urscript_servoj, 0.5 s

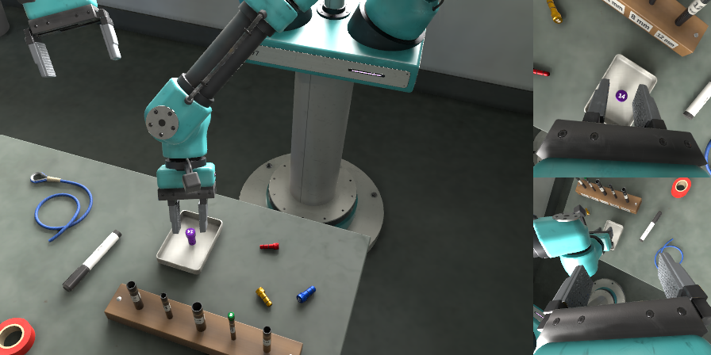R joints 0 20 102 15 30 135, 635 -282 319, 48 42 -77, 51 -85 -14, 94. L joints -27 68 74 105 -44 99, 708 -101 61, 57 21 -79, 34 -94 0, 36. Camera 1173 179 788, -63 -19 -75, -29 96 0
servoj([0.0053, 0.3542, 1.7833, 0.2639, 0.5183, 2.3580]) # right
rq_move(0) # right
servoj([-0.4654, 1.1795, 1.2856, 1.8398, -0.7765, 1.7357]) # left
rq_move(158) # left

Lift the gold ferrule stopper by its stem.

servoj([-0.3882, 1.1604, 1.2292, 1.8530, -0.9026, 1.8036]) # left
